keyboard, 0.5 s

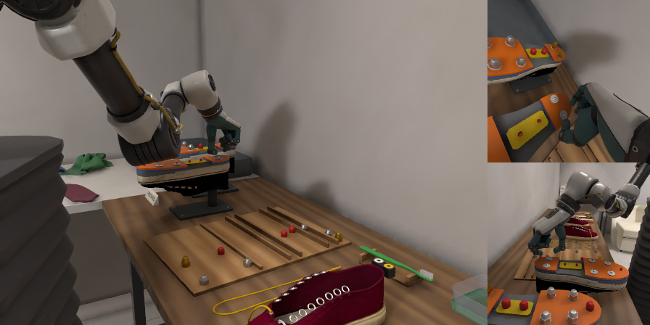R -68 250 1129, 0 100 0, 53 0 85, 18, tips 17 24 107, 17 71 109, 6 43 75, -10 40 66, -21 39 60. Base. Camera 418, 0 24 97, 100 1 0

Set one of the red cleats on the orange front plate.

> z78 thumb -2 -34 14 index 7 33 12 middle 0 62 48
